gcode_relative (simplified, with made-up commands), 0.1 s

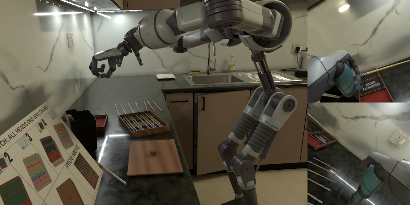R 676 -332 1067, 0 0 -100, 100 0 0, 119, tips 21 -14 152, 30 130 154, 6 130 154. L 862 114 1068, 30 -16 -94, -95 -1 -30, 0, tips 25 -48 133, 28 -68 136, 9 -55 81. Base. Camera 814 1361 1284, -16 -95 -28, -98 18 -4

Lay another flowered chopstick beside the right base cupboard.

T2 G91 G1 X-3.1 Y-15.7 Z-17.2 A-1.1 B1.6 C0.5 S0.1
